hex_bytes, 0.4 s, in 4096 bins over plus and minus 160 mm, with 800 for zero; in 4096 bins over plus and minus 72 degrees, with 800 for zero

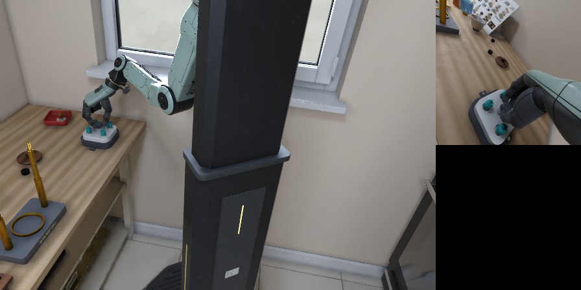R -427 757 1235, 0 100 0, -95 0 -31, 17, tips 20 38 148, 30 74 150, 7 74 149, -13 52 67. Base. Camera 841, 4 56 83, 100 -8 0

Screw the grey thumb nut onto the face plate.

8097FC80B7FE7FF8B9FAA7F47FC7FE800800800800800800800800800800800800
